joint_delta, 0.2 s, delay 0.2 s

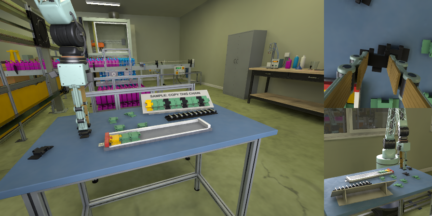R joints 20 19 132 4 29 69, 523 -166 76, 1 3 -100, 100 -3 1, 41. Torso joints 27. Camera -152 -304 324, 91 -29 -31, -31 -95 -3

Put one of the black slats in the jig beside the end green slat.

R624507488466506396489
